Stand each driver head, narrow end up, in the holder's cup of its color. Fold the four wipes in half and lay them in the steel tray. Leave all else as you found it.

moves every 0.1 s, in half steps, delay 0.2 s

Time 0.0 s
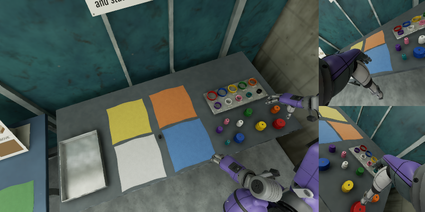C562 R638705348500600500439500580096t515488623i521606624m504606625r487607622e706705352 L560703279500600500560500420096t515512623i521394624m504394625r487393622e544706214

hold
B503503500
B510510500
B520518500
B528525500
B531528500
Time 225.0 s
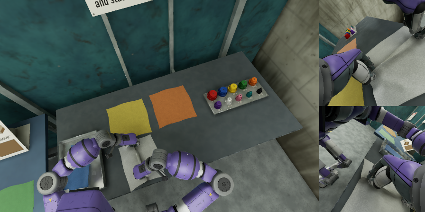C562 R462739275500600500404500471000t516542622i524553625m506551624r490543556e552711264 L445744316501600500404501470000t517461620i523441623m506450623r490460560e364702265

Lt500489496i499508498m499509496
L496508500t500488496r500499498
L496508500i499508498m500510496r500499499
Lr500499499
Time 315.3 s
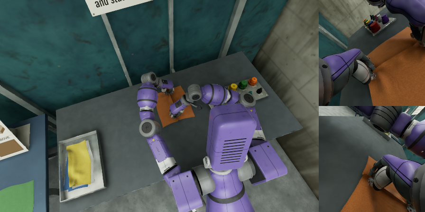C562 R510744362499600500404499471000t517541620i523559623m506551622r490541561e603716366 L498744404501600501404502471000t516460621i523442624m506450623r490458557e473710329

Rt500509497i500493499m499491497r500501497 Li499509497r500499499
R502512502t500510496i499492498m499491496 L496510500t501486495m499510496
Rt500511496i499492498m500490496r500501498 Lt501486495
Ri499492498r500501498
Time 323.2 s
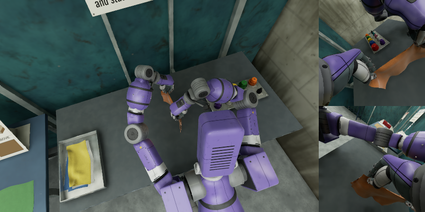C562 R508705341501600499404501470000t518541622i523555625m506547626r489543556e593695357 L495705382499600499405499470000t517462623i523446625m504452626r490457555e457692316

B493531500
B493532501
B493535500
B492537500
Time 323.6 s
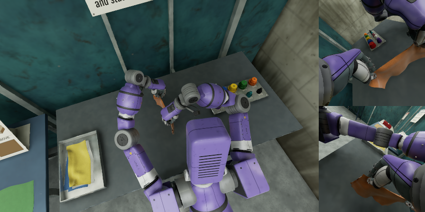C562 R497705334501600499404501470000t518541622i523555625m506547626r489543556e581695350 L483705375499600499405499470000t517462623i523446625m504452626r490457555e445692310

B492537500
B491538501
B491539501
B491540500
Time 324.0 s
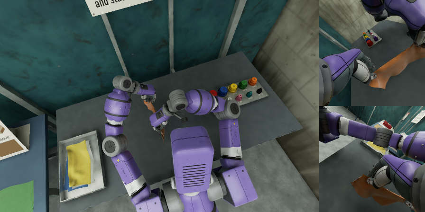C562 R483705327501600499405501470000t518541622i523555625m506547626r489543556e567695343 L469705367500600499405499470000t517462623i523446625m504452626r490457555e431692302

B491542500
B491541500
B491541501
B491542500
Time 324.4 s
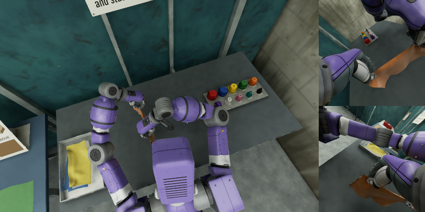C562 R467705318501600499405501470000t518542622i523555625m506547626r489543556e552695334 L454705359500600499405499470000t517462623i523446625m504452626r490457555e416692293

B491542500
B491541500
B491541501
B491541501
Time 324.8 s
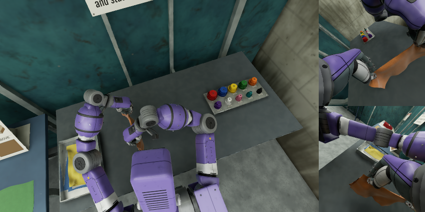C562 R452705309501600499405501470000t518542622i523555625m506547626r489543556e536695325 L438705350500600499405499470000t517462623i523446625m504452626r490457555e401692284

B491540501
B492538500
B492537500
B492536500
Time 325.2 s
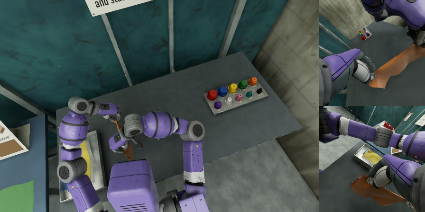C562 R437705300501600499405501470000t518541622i523555625m506547626r489543556e521695317 L423705341500600499405499470000t517462623i523446625m504452626r490457555e386692276

B492534501
B493532500
B493530500
B494529500
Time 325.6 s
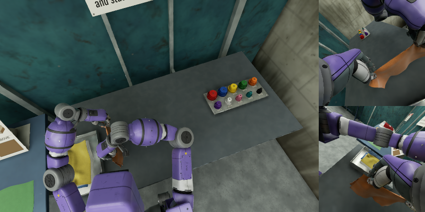C562 R424705293501600499405501470000t518541622i523555625m506547626r489543556e509695309 L410705334500600499405499470000t517462623i523446625m504452626r490457555e373692268

B494527501
B495525500
B495522500
B496519500
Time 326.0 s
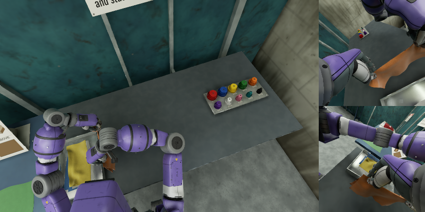C562 R414705287501600499405501470000t518541622i523555625m506547626r489543556e498695304 L400705328500600499405499470000t517462623i523446625m504452626r490457555e363692262

B496517500
B497514500
B497511500
B498509500
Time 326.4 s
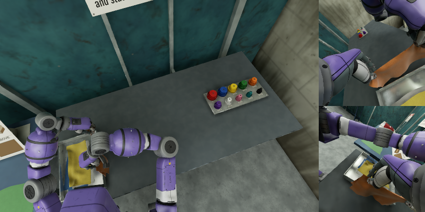C562 R407705283501600499405501470000t518541622i523555625m506547626r489543556e492695300 L394705324500600499405499470000t517462623i523446625m504452626r490457555e356692259

B499506500
B500503500
hold
hold
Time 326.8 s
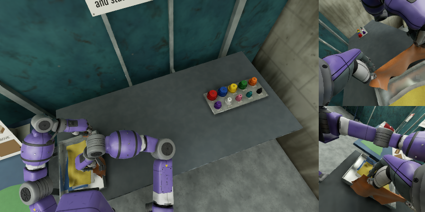C562 R405705282501600499405501470000t518541622i523555625m506547626r489543556e489695299 L391705323500600499405499470000t517462623i523446625m504452626r490457555e354692257

hold
hold
hold
hold
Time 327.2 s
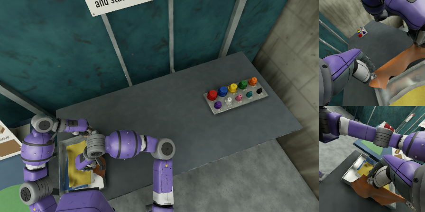C562 R405705282501600499405501470000t518541622i523555625m506547626r489543556e490695299 L391705323500600499405499470000t517462623i523446625m504452626r490457555e354692257

hold
hold
hold
hold
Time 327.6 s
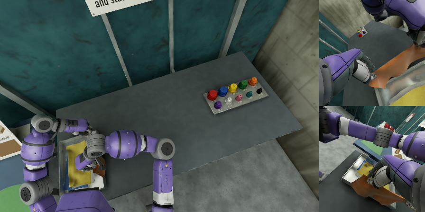C562 R405705282501600499405501470000t518541622i523555625m506547626r489543556e490695299 L391705323500600499405499470000t517462623i523446625m504452626r490457555e354692257

hold
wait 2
R498502500 L498502500
R494504498 L496506498
R490508499 L492510499500502500500
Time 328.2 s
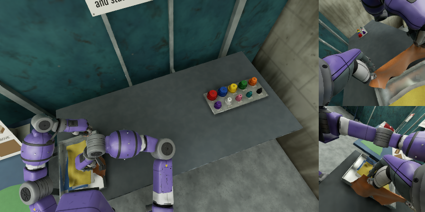C562 R405705282501600499405501470000t518541622i523555625m506547626r489543556e489695299 L391705323500600499405499470000t517462623i523446625m504452626r490457555e354692257

R488512499502502502500 L492512499
R488516499 L492518499502502500500
R488518497 L492522499
R490522497 L492524499
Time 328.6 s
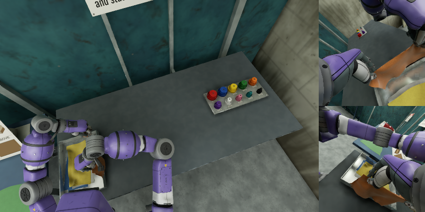C562 R403708282500600500404500471000t518541622i523555625m506547626r489543556e488696299 L390708323499600500404499471000t517462623i523446625m504452626r490457555e352694257

R492524499 L494524498
R494524498 L494524498
R492524499 L492524499
R490524497 L490522497
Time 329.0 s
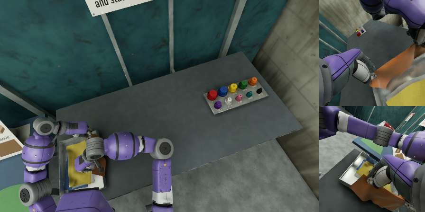C562 R401712281500600500404500471000t518541622i523555625m506547626r489543556e488698299 L388713322500600500404500471000t517462623i523446625m504452626r490457555e349698256

R488522495 L488522495
R486520495 L486520495
R486520495 L484518495
R484518495 L484518495
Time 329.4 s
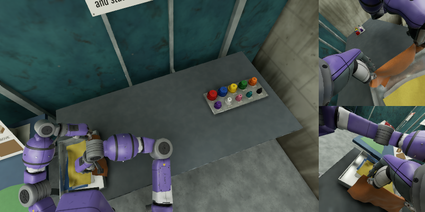C562 R398717281500600500404500471000t518541622i523555625m506547626r489543556e486701300 L386717321500600500404500471000t517462623i523446625m504452626r490457555e346701254

R484518495 L484518495
R482518495 L482516495
R482518495 L482516495
R482514495 L482516495
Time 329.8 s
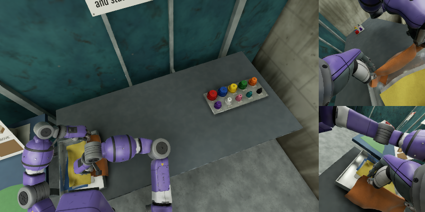C562 R395721280500600500404500471000t518541622i523555625m506547626r489543556e484702300 L382721320500600500404500471000t517462623i523446625m504452626r490457555e344704252

R481516493e488496499 L480516493
R480516493e488498499 L480514493
R481514493 L481514493
R481514493 L482514495
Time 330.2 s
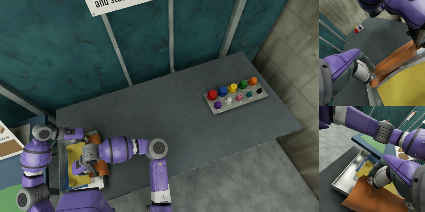C562 R391724278500600500404500471000t518541622i523555625m506547626r489543556e481702300 L378724319500600500404500471000t517462623i523446625m504452626r490457555e341706250

R480514493 L480514495
R478514494 L480514493
R480514495 L480514493
R480514495 L480514493e487502487
